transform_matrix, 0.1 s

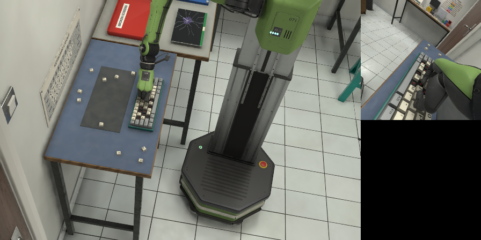R 149 -456 30, -1 2 -100, 99 14 -1, 10, tips 18 29 107, 17 65 108, 6 43 72, -10 40 64. Base. Camera 1375 -138 1517, -61 -8 -79, -26 96 10
matrix: -0.136 0.991 -0.009 0.149 0.990 0.136 0.017 -0.456 0.019 -0.007 -1.000 0.030; gripper: 0.010; thumb: 0.018 0.029 0.107; index: 0.017 0.065 0.108; middle: 0.006 0.043 0.072; ring: -0.010 0.040 0.064
base: 0.000 0.000 0.000

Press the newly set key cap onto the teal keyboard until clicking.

matrix: -0.153 0.988 -0.022 0.136 0.987 0.154 0.042 -0.459 0.045 -0.015 -0.999 0.032; thumb: 0.017 0.029 0.107; middle: 0.006 0.043 0.073; ring: -0.010 0.040 0.066
